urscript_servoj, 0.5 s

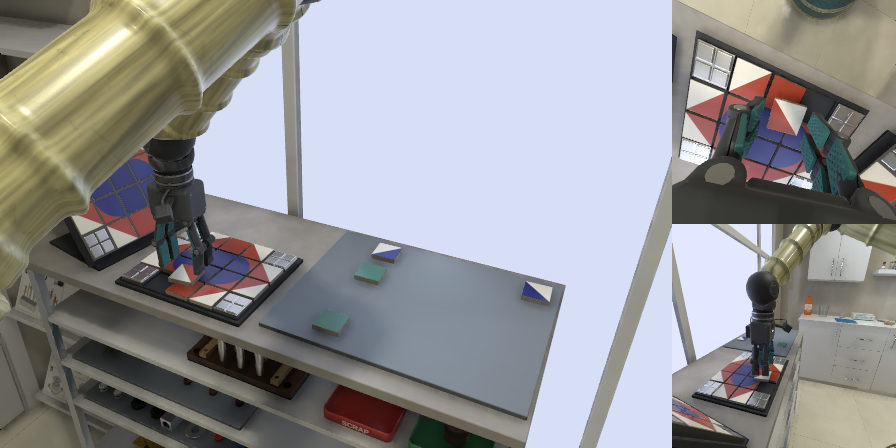R joints 124 31 33 106 -66 -49 62, 725 -203 65, 0 0 -100, 18 98 0, 58. Torso joints 674. Camera -93 -598 630, 86 13 -50, 15 -99 1
servoj([2.1582, 0.5409, 0.5758, 1.8529, -1.1544, -0.8622, 1.0802])
rq_move(124)
set_torso([0.674])

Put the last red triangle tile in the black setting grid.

servoj([2.1509, 0.5377, 0.5732, 1.8522, -1.1635, -0.8474, 1.0788])
